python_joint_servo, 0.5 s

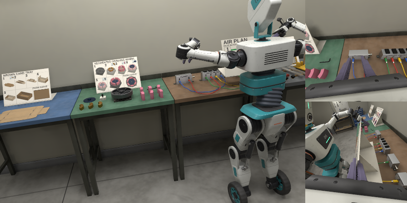R joints 104 82 -84 90 -29 97 -43, 376 -303 325, -7 85 -52, 91 -17 -39, 3. L joints 126 68 -118 114 -110 59 53, 578 329 233, 71 0 -71, 0 -100 0, 40. Torso joints 375. Base. Camera -1258 1083 733, 90 -20 -39, -26 -96 -10
right.servo_j([1.813, 1.423, -1.459, 1.568, -0.507, 1.696, -0.758])
right.gripper.move(0.003)
left.servo_j([2.199, 1.178, -2.057, 1.995, -1.928, 1.034, 0.933])
left.gripper.move(0.040)
torso.move(0.375)
base.move(0.000, 0.000, 0.000)

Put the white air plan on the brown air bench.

right.servo_j([1.752, 1.398, -1.482, 1.520, -0.508, 1.676, -0.849])
right.gripper.move(0.001)
left.servo_j([2.198, 1.178, -2.057, 1.995, -1.928, 1.033, 0.933])
